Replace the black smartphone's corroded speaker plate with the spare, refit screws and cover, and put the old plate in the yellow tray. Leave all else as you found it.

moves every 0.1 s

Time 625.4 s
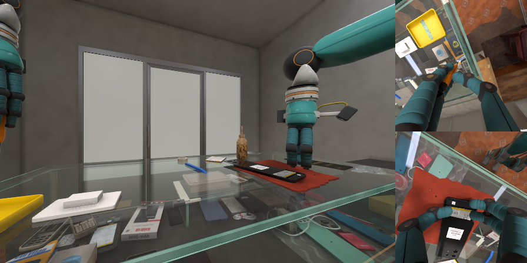C500 R558518324500600500437500422027t500477630i512522631m488521631e618444280 L402491312507600497401507512000t500493636i512478656m488485655e403448241 E478500

hold
hold
R500500500
hold
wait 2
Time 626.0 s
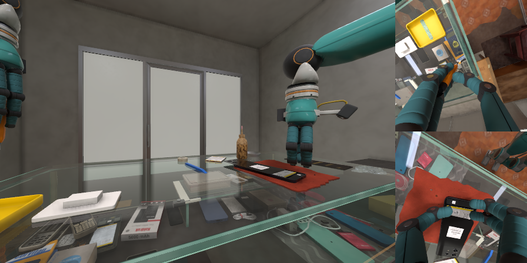C500 R558518324500600500437500422027t500477630i512522631m488521631e618444280 L402491312507600497401507512000t500493637i512478656m488485655e403448241 E478500

R500506500t500494500i500506500m500507500
R501512500499500501500
R501513500m500505500
R501512500499500501500
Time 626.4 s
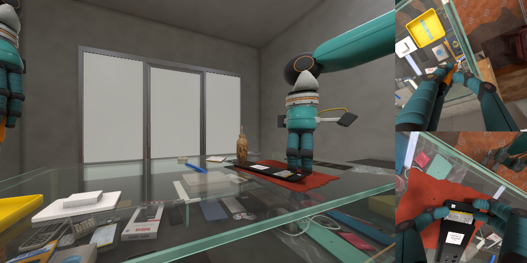C500 R558522324499600499437498422039t500471630i512527631m488528631e618445281 L402491312507600497401507512000t500493637i512478656m488485655e403448241 E478500

R500509500500500501500
R500506500
R500505500
R500505500
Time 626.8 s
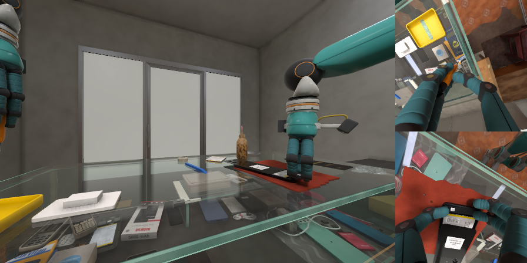C500 R558525324498600499437498422039t500471629i512528631m488528631e618446281 L402491312507600497401507512000t500493636i512478656m488485655e403448241 E478500

hold
hold
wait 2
R500502499499501500500
hold
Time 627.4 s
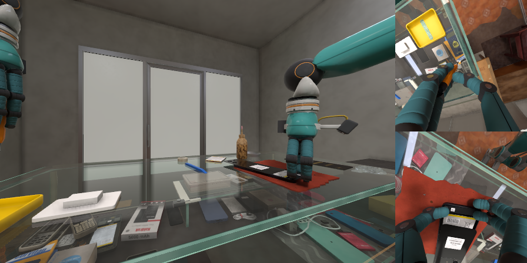C500 R558525324498600499437498423039t500471629i512528631m488528631e618446281 L402491312507600497401507512000t500493636i512478656m488485655e403448241 E478500

R500502499499502500500
Rt500499501
R501502499500502500500m500501500
R501502499500502500500
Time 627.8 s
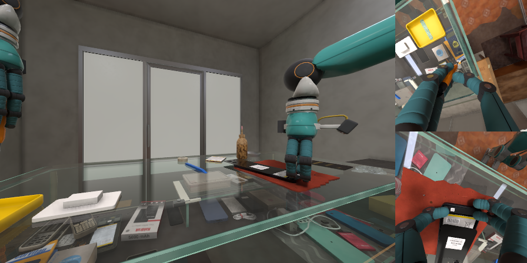C500 R558525324499600500435499424039t500471629i512528631m488528630e618446281 L402491312507600497401507512000t500493637i512478656m488485655e403448241 E478500

hold
Rt500499502
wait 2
R501498499t500508500i500491499m500492500
R500494500499499501500t500512500i500487499m500488500
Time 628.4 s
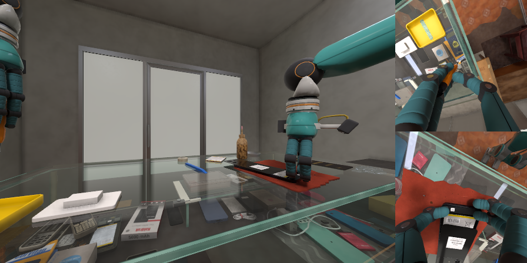C500 R558524324499600500434499425037t500472630i512526631m488527631e618446281 L402491312507600497401507512000t500493636i512478656m488485655e403448241 E478500

R499494501499489501500m500488500
R499496501499478500500t500507500i500495500m500495500
R499498501500472500500t500497499i500498499m500498499e497497503
R499499501500470500500t500505495i500491496m500491496
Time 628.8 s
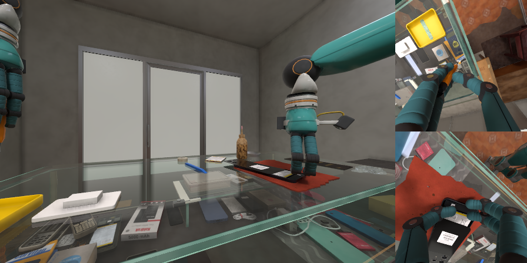C500 R558523325499600498457497410017t500482630i512516630m488517630e617446281 L402491312507600497401507512000t500493636i512478656m488485655e403448241 E478500

R498500500499470500500t500502500i500499500m500498500
R498501500499470499500t500506498i500496499m500495499
R499500501500470500500t500499502i500504502m500503502
R499499502500470500500
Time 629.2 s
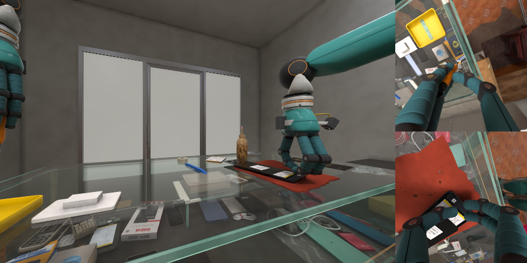C500 R557523325500600496502496400009t500486628i512512629m488512629e616446283 L402491312507600497401507512000t500493637i512478656m488485655e404448241 E478500

R499500501500470500500t500498502e496497503
R498500501500470500500
R498499500499470500500
R499500500499472500500
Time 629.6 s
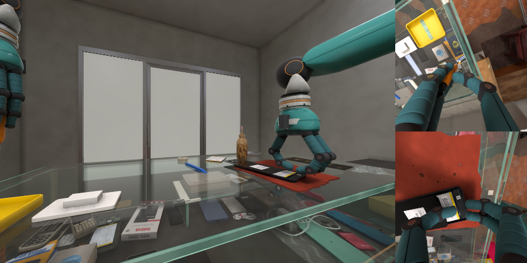C500 R557522325502600496546495411014t500484630i512515630m488515630e615445284 L402491312507600497401507512000t500493637i512478656m488485655e403448241 E478500

R499502501500483500500
R500504501
R500503500
R500501499500500500500
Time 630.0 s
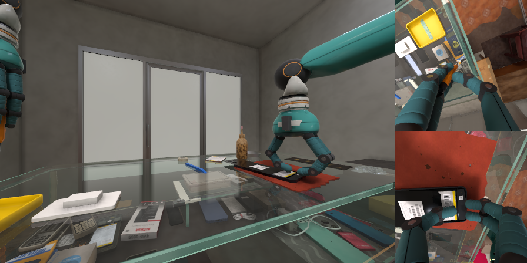C500 R556523325503600496559495419014t500484630i512515630m488515630e614446285 L402491312507600497401507512000t500493636i512478656m488485655e403448241 E478500

R500500500
hold
hold
hold
R500497500t500492500i500508500m500508500
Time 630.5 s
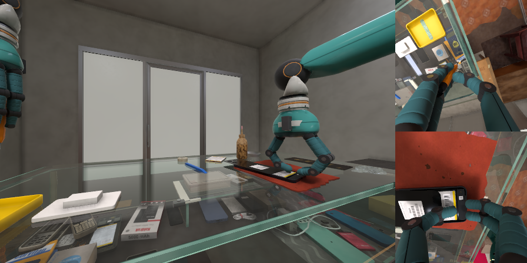C500 R556523325503600496559495419014t500484630i512515630m488515630e614446285 L402491312507600497401507512000t500493637i512478656m488485655e403448241 E478500

R501494499t500484500i500516500m500517500
R503495499t500481506i500520506m500520506
R505498498501500500500t500486506
R507499497501500501500
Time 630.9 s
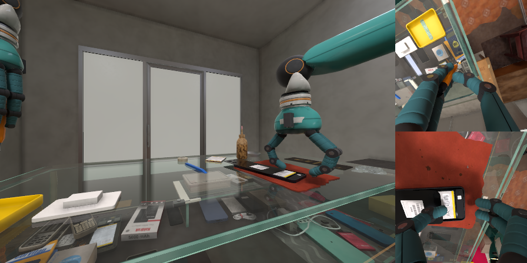C500 R558522325503600496559495419051t500465634i512534635m488534635e616446283 L402491312507600497401507512000t500493637i512478656m488485655e403448241 E478500

R508500497501500501500
R508500497501500501500
R507500497501500501500
R507500497
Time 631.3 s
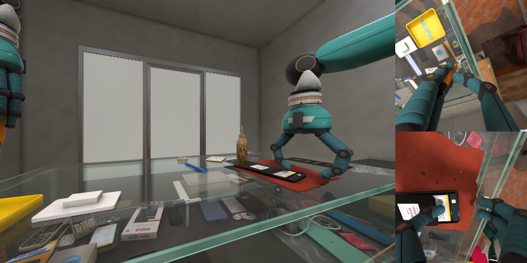C500 R561521324501600498559498419056t500463636i512536636m488536636e620447280 L402491312507600497401507512000t500493636i512478656m488485655e403448241 E478500

R507500498501500500500
R507500498501500501500
R507500497501500501500
hold
